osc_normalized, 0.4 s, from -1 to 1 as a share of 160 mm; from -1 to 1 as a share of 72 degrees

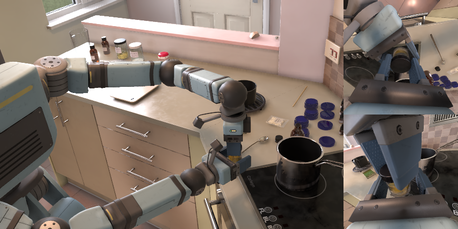R 683 342 135, 46 89 0, 89 -46 -1, 66. L 675 334 177, 0 0 -100, -32 95 0, 43. Camera 994 -487 833, -46 72 -52, 87 47 -11

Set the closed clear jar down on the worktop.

[-0.007, -0.014, 0.005, 0.000, 0.000, 0.006, -0.41, 0.000, 0.000, 0.000, 0.000, 0.000, 0.000, 0.25]
